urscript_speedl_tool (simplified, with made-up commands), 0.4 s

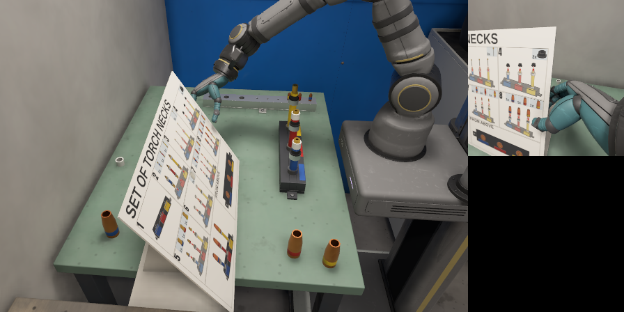R -70 482 715, 6 70 -72, -98 17 9, 28, tips 13 19 105, 20 59 105, 5 59 105. Base. Camera 627, 0 64 77, 100 0 0

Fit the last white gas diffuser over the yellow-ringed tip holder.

speedl(in_tool([-0.048, 0.000, -0.049, 0.00, 0.00, 0.00]), a=5)
rq_move(167)
set_thumb([0.000, 0.000, 0.000])
set_index([0.000, 0.000, 0.000])
set_middle([0.000, 0.000, 0.000])
set_base([0.000, 0.000, 0.000])
